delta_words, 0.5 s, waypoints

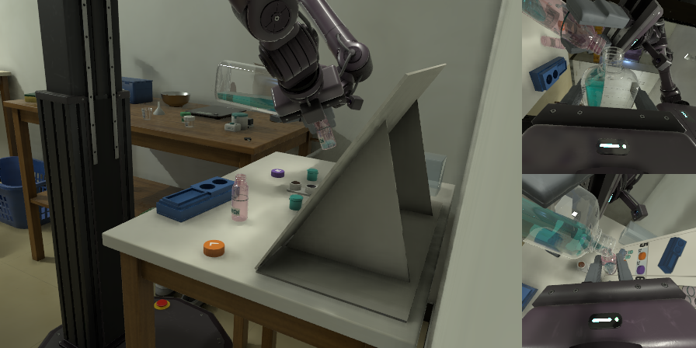R 119 140 745, 39 61 69, 90 -41 -14, 26. L 43 94 775, -61 -2 -79, 8 -100 -4, 82. Base. Camera 289, 2 31 95, 100 -5 0

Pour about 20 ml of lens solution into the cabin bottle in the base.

R right 0 close 26 L right 1 up 1 tipleft 1 close 10 B500500500
